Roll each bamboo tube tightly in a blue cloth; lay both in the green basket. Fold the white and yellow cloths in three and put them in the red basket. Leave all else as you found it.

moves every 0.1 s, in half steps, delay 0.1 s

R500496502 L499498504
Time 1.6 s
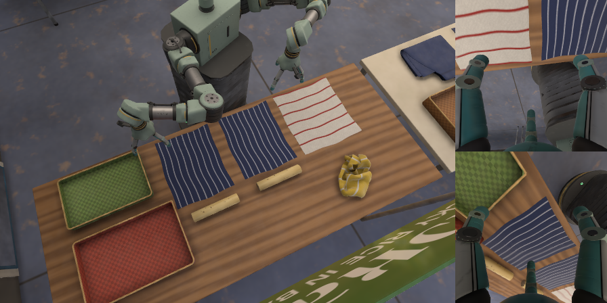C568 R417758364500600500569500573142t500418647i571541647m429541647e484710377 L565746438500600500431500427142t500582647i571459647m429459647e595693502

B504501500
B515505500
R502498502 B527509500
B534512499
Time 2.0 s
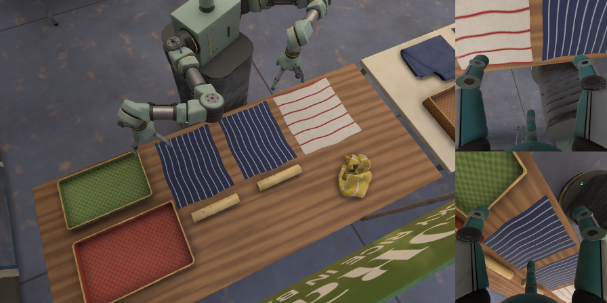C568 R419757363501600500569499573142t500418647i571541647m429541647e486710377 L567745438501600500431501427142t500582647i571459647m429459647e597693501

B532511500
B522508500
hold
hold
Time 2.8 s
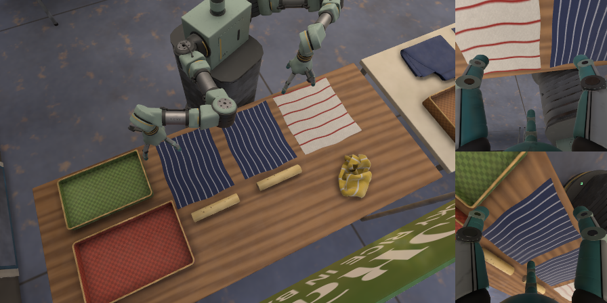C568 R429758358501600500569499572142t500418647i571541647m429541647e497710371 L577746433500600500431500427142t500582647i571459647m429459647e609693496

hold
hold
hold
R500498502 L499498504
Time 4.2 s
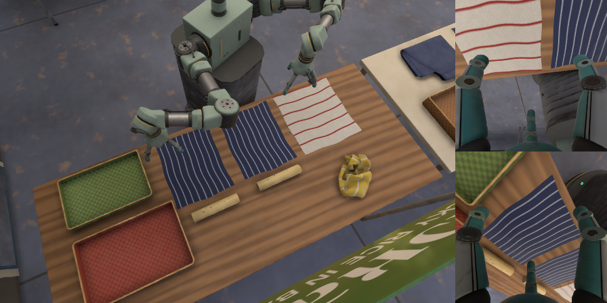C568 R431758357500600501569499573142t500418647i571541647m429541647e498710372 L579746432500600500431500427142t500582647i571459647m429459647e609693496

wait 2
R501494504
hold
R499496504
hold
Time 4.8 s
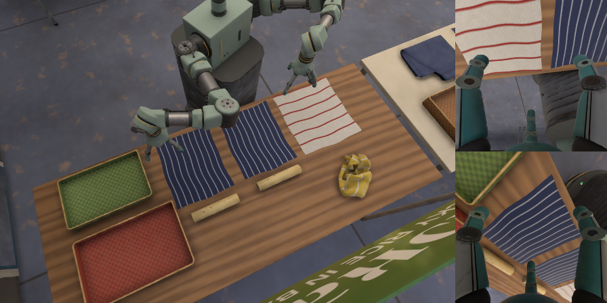C568 R431758357500600501569500573142t500418647i571541647m429541647e498710372 L578746432500600500431500427142t500582647i571459647m429459647e609693496

hold
R501498506504498501500
R504502513510498502500
R508506522522494504500e513502507
R510508532533492506500e519502510
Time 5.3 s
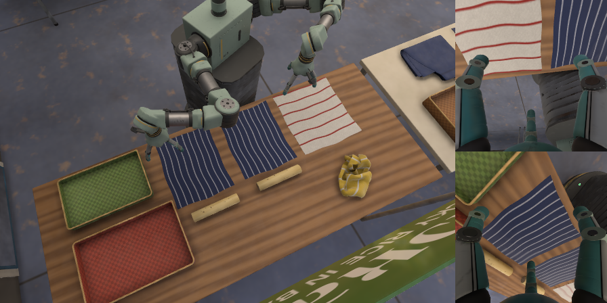C568 R431758358500600503568498573142t500418647i571541647m429541647e498710372 L578746432500600500431500427142t500582647i571459647m429459647e609693496

R513508541545486511500e526496515
R511502547556482517500e531500518
R507494548565476524500e537502521
R502482543571468532500e540502524
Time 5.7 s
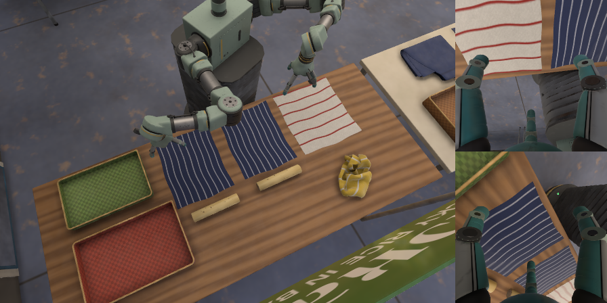C568 R433760365493596527563483575142t500418647i571541647m429541647e501710374 L578746432500600500431500427142t500582647i571459647m429459647e609693496

R494468529574458540500e545500529
R490452508575448547500e547500531
R490438480571438556500e549502534
R494426446564430561500e552504538
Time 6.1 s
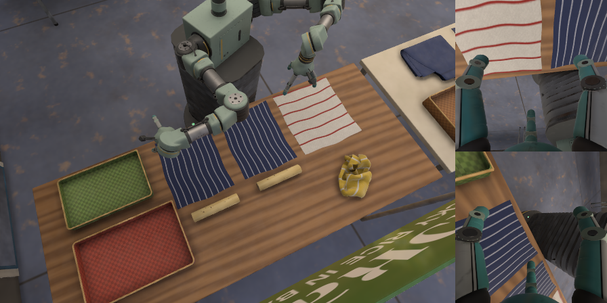C568 R431754370465574557552465578142t500418647i571541647m429541647e507709378 L579746432500600500431500427142t500582647i571459647m429459647e609693496

R505420409557420566500e551502540
R524416376547412566500e549504540
R549418349539406564500e547500542
R577424329529402561500e546500545
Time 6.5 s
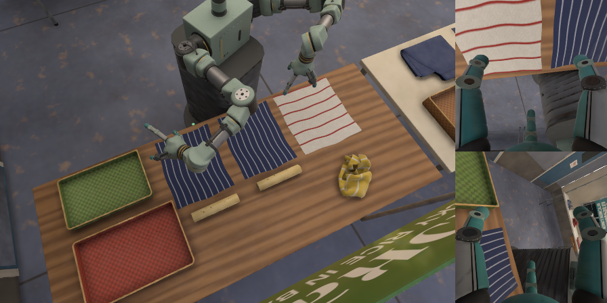C568 R431741356421536550531454583142t500418647i571541647m429541647e515709383 L579746432500600500431500427142t500582647i571459647m429459647e609693496

R607432323520400555500e545504543
R632442328513400547500e543504543
R653450340509406540500e539506542
R663460360506414534500e533506539
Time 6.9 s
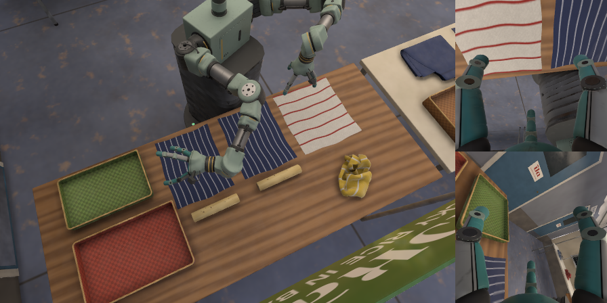C568 R443731330401509510504449586142t500418647i571541647m429541647e522709390 L579746432500600500431500427142t500582647i571459647m429459647e609693496

R660466384503422527500e529504532
R645474410502434521500e523504527
R623480434499446516500e518504522
R592486456500462512500e512506514
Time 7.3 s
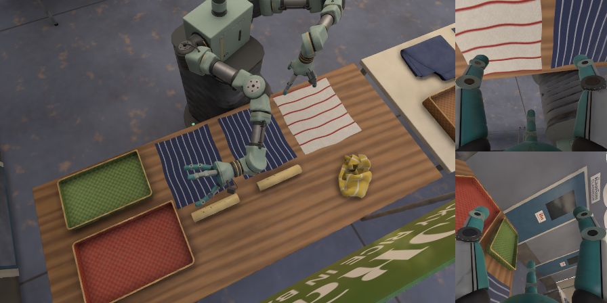C568 R471725307408492463473445579142t500418647i571541647m429541647e527709396 L579746432500600500431500427142t500582647i571459647m429459647e609693496

R558490474499476508500 L498498502
R529494489
R509496498500494500500
hold
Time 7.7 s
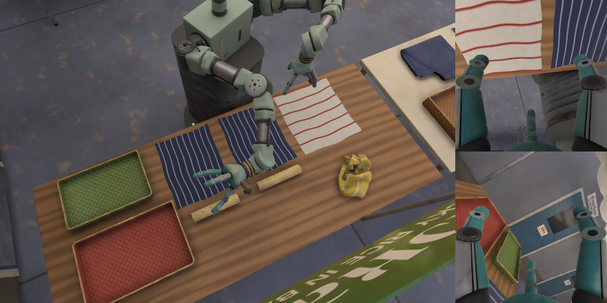C568 R481724301414488451465444575142t500418647i571541647m429541647e529709398 L579746432500600500431500427142t500582647i571459647m429459647e609693496

hold
R497496504500500500500
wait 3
R495498503
hold
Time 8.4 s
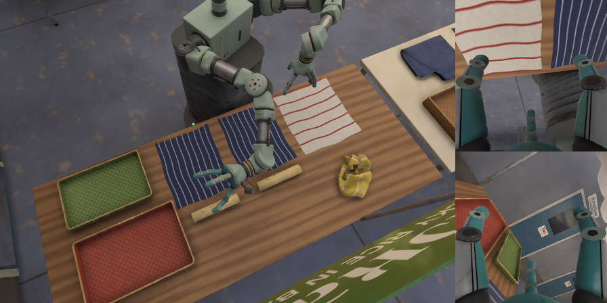C568 R482724301414488450464444574142t500418647i571541647m429541647e529709399 L579746432500600500431500427142t500582647i571459647m429459647e609693496

hold
hold
R503496494506496503500t500502500i499499500m501499500
R507498487513492507500t500510500i491495500m509495500
R515500476520488510500t500512500i490494500m510494500
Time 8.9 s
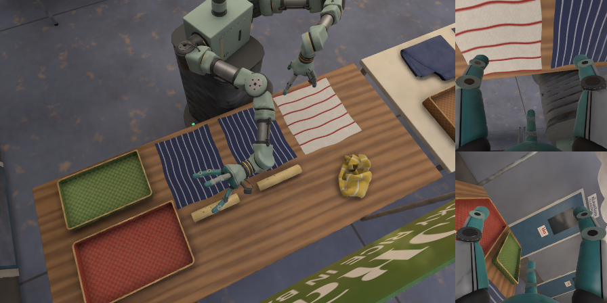C568 R481724301414488450464443574142t500419647i571541647m429541647e529709399 L579746432500600500431500427142t500582647i571459647m429459647e609693495

R520500471526484513500t500510500i491495500m509495500
R525502464532480516500t500507499i491495499m509495499
R527504462535476519500t500506500i491495500m509495500
R530506461537476521500t500505500i490495500m510495500
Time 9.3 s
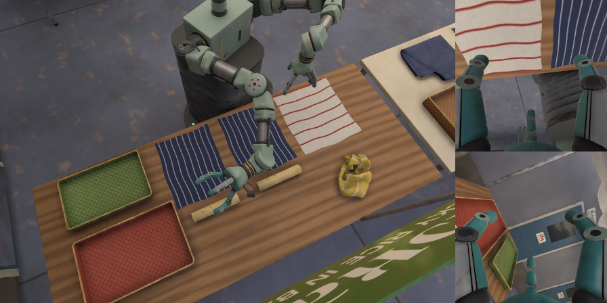C568 R484725297419490442463432563119t500432647i558534647m442534647e529708398 L579746432500600500431500427142t500582647i571459647m429459647e609693495

R532508461537474521500t500506500i496498500m504498500
R535508464536474523500t500507500i496498500m504498500
R537510464534474523500t500499500i496497500m504497500
R537510466534474525500t500509501i482489499m518489499e489490492
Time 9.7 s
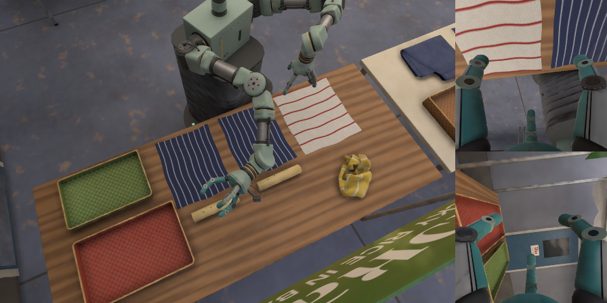C568 R490726290429494430464417543102t500440647i550529647m450529647e528706398 L579746432500600500431500427142t500582647i571459647m429459647e609693496

R539510469534474525500t500503500i500499500m500499500
R538512471534474525500t500505500i498499500m502499500
R542514473532472524500t500499499i508505500m492505500
R541514475532472526500
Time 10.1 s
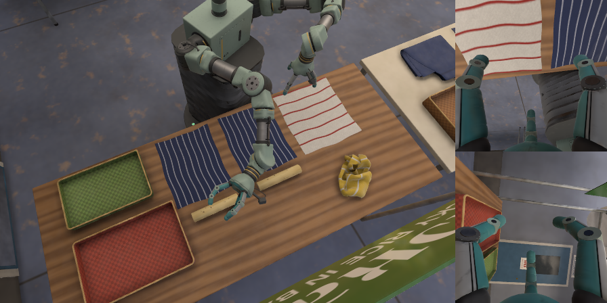C568 R496729284439499421472407522088t500445647i544525647m456525647e527704397 L579746432500600500431500427142t500582647i571459647m429459647e609693496

R543516478530472526500
R543516480529472528500
R542518482529470528500
R544518484529470528500
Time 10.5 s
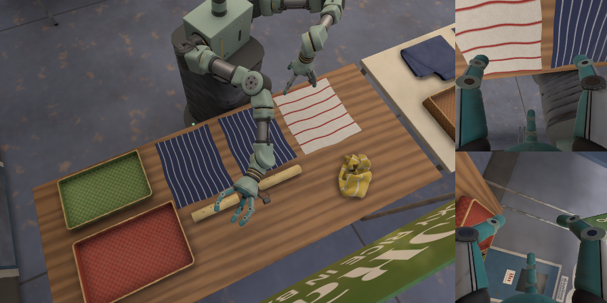C568 R503731280450505414482402505095t500444646i548528647m452528647e526703397 L579746432500600500431500427142t500582647i571459647m429459647e609693496

R543520486529470528500
R545520488527470528500
R545520490525470527500
R544520494525468529500
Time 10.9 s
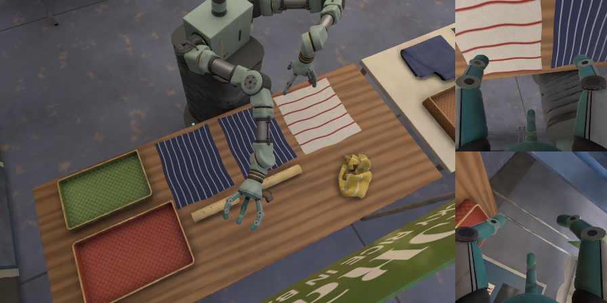C568 R511735276464513408500401486095t500444646i548528647m452528647e525701397 L579746432500600500431500427142t500582647i571459647m429459647e609693496

R544522496525468529500
R545522498523468529500
R545524500523468529500
R544524502521466528500
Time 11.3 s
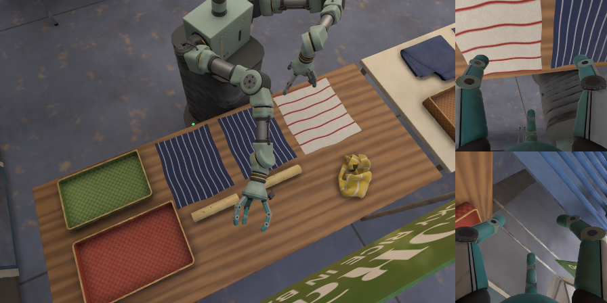C568 R519739275477522405519405474095t500444646i548528647m452528647e525700397 L579746432500600500431500427142t500582647i571459647m429459647e609693496

R544524506521466530500
R543524508521466530500
R541526512521466530500e510520502
R534524513519468526500e530556514
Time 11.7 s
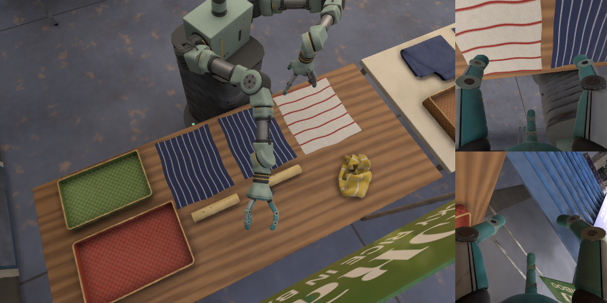C568 R527744275490530405539413469095t500444646i548528647m452528647e525700397 L579746432500600500431500427142t500582647i571459647m429459647e609693496

R534522515516468525500e538572524
R535522519514468525500
R537522521514466525500
R536522523515464527500
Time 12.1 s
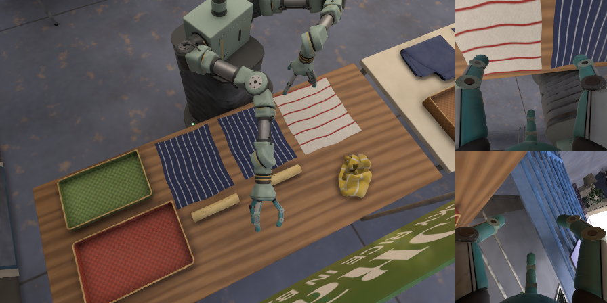C568 R532748276500538407554422468095t500444646i548528647m452528647e529708399 L578746432500600500431500427142t500582647i571459647m429459647e609693495

R536524525515462527500
R536524527515462527500
R535524529513460527500
R533524531513460527500
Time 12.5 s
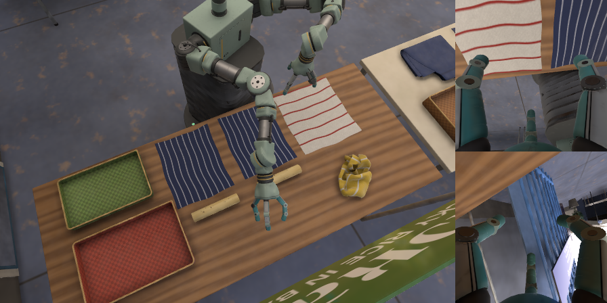C568 R540752279513547413572435476095t500444646i548528647m452528647e531710400 L578746432500600500431500427142t500582647i571459647m429459647e609693495

R532522533513460527500
R532522535511460527500
R532522535512460525500
R530522536512458525500
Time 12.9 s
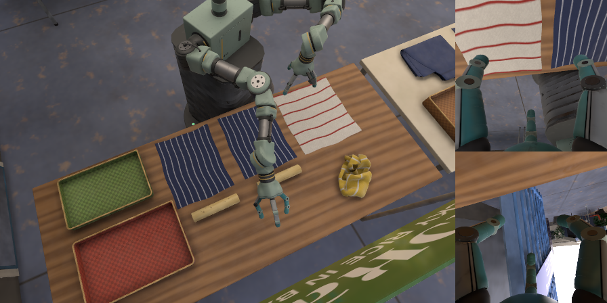C568 R546757284523556420585448488095t500444646i548528647m452528647e531710401 L579746432500600500431500427142t500582647i571459647m429459647e609693496

R527522538512458525500e492494490
R523520539510460522500e493492495
R521518539508462520500e493492493
R516514534507466518500
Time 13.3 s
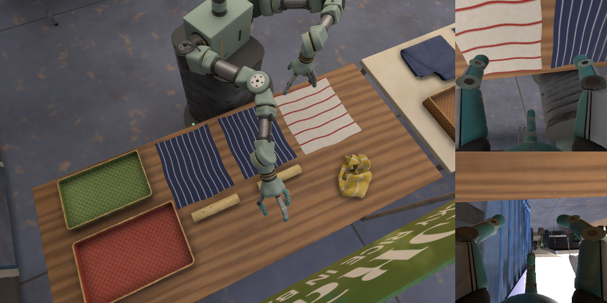C568 R551761290532564430592460506095t500444646i548528647m452528647e530708400 L579746432500600500431500427142t500582647i571459647m429459647e609693496

R513510527506472513500
R508506520504480509500
hold
hold
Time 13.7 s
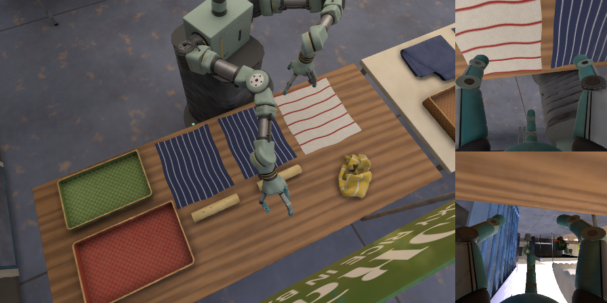C568 R554763294537569438593467519095t500444646i548528647m452528647e530707400 L579746432500600500431500427142t500582647i571459647m429459647e609693496

hold
R497498504
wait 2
Re506528499
Re512548502
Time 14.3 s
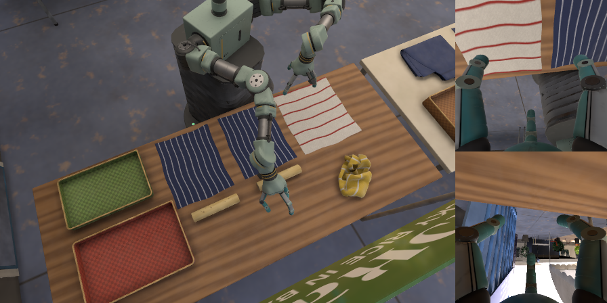C568 R554764295538570439592468521095t500444646i548528647m452528647e530707400 L579746432500600500431500427142t500582647i571459647m429459647e609693495

Re517570507
Re515578505
Re511578504
Re505576495
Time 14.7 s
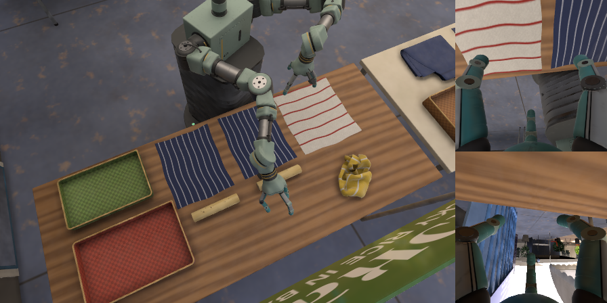C568 R554764295538570439592468521095t500444646i548528647m452528647e532714401 L579746432500600500431500427142t500582647i571459647m429459647e609693496

Re501576494
Re495578493 Le500506498
Re492576490
Re486576487
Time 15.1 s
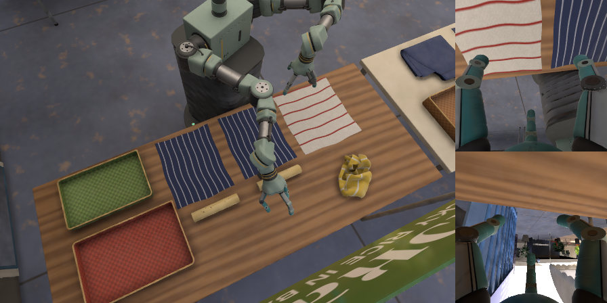C568 R554764295538570439592468521095t500444646i548528647m452528647e533726401 L579746432500600500431500427142t500582647i571459647m429459647e609693496

Re481574482
R498500502500500500500e475574479
Re472570478
Re468566476
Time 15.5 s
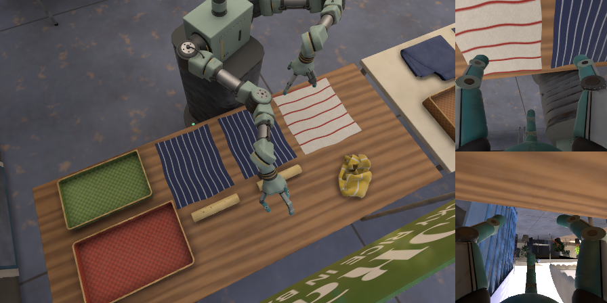C568 R554764295538570439593468521095t500444646i548528647m452528647e531737400 L579746432500600500431500427142t500582647i571459647m429459647e609693495

Re464562473
Re461560472
Re455558469
Re451554466
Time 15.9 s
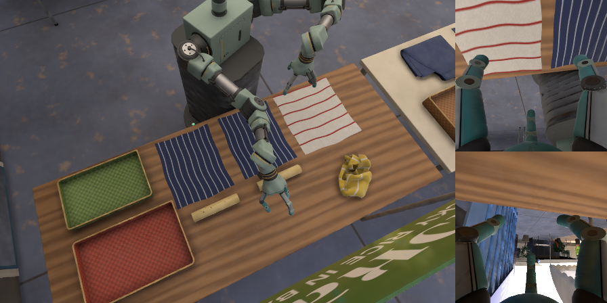C568 R554764295537570439593469521095t500444646i548528647m452528647e526747396 L579746432500600500431500427142t500582647i571459647m429459647e609693495

Re446550463
Re444544463
Re440538460
Re440532460
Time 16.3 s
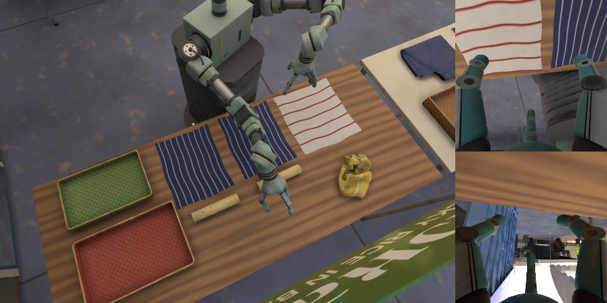C568 R554764295537570439593469521095t500444646i548528647m452528647e519755392 L579746432500600500431500427142t500582647i571459647m429459647e609693495

hold
R499498504
hold
hold
